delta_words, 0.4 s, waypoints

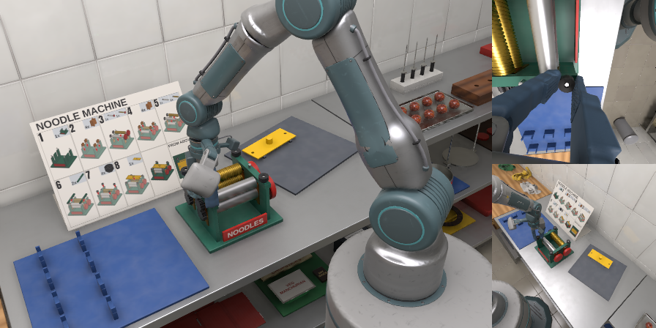R -125 784 977, 2 100 -8, 25 -8 -97, 23. Base. Camera 928, -3 57 82, 100 5 0

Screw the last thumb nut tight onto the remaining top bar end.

R left 10 up 1 away 1 tipnear 1 cw 51 close 23 B500500500
